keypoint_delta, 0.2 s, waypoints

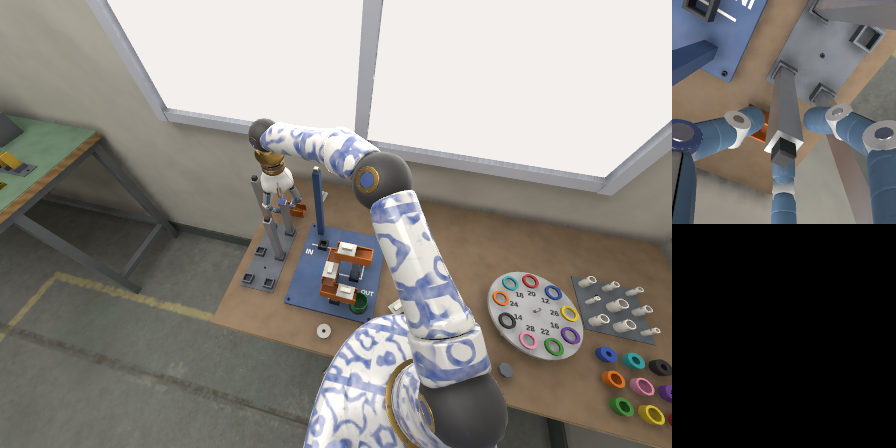R -162 644 518, 0 100 1, -97 0 24, 33, tips 0 -25 147, 21 13 146, -22 12 146. Base. Camera 814, 0 82 57, 100 0 0

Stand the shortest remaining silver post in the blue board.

R500500500490500503511500498t500505500i494496500m506497500 B500500500
